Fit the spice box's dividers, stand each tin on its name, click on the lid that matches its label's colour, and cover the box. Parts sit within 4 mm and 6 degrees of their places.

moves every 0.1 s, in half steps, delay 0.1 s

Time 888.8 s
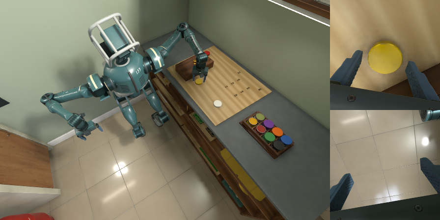C558 R356730346501600500586499551110e294682389 L547731453500600500403500526072e519663522

L500510500
hold
hold
hold
hold
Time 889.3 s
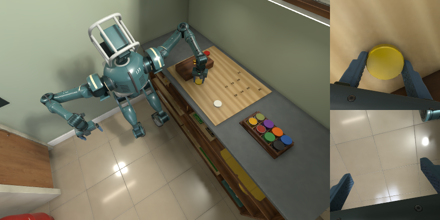C558 R356730346501600500586499551110e294682389 L547733453500600500403500526056e519663521

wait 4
L501500497
hold
hold
hold
L502480499
L507460495
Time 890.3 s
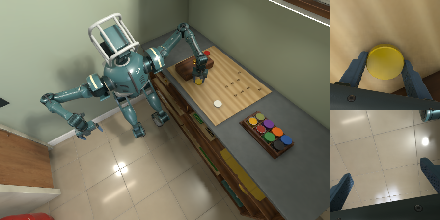C558 R356730346501600500586499551110e294682389 L547731453500600500403500526056e519663521

L517452484
L530454473
L557462449
L581472428
L592478418
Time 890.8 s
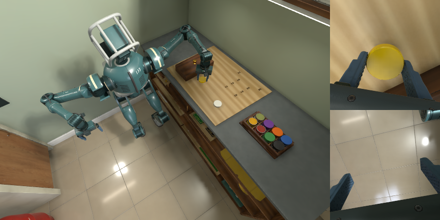C558 R356730346501600500586499551110e294682389 L557720444499600500403499526056e531671511

L595480414499500498500
L592482418e557564384
L584482425e541542384
L565484441
L543492463
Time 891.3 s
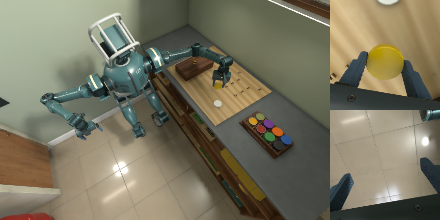C558 R356730346501600500586499551110e294682389 L580715422498600500403498526056e544685480

L523496482
hold
hold
hold
B503500500
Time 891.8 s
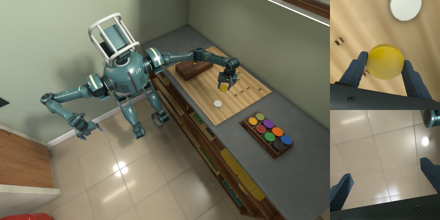C558 R356730346501600500586499551110e294682389 L584714418500600500403500526056e545686477

B512500500
B524500500
B536500500
B545500500
B553500500
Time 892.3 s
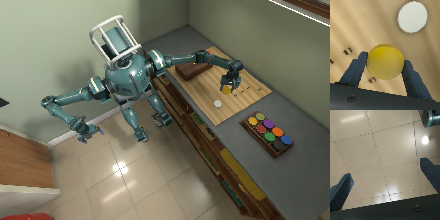C558 R363730333501600500586499551110e302682376 L592714406500600500403500526056e552686464

B559500500
B563500500
B563500500
B561500500
B557500500
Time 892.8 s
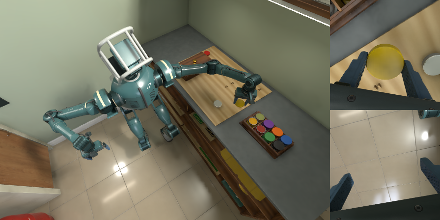C558 R381730303501600500586499551110e319682347 L609714376500600500403500526056e570686435

B550500500
B542500500
B532500500
B521500500
B509500500
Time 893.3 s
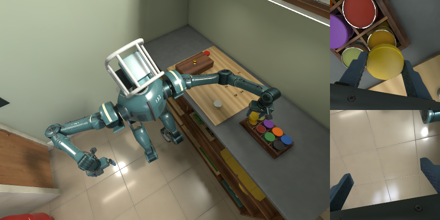C558 R391730286501600500586499551110e329682329 L619714358500600500403500526056e580686416

hold
hold
hold
hold
hold
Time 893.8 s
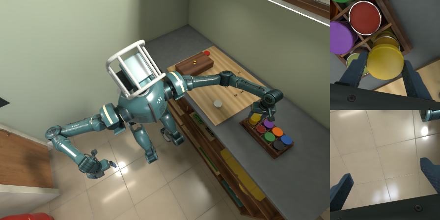C558 R392730285501600500586499551110e330682329 L620714358500600500403500526056e580686416

L498510496492500501500
L499522492484500504500
L500524494484500504500
L498520496488500503500
L500518500
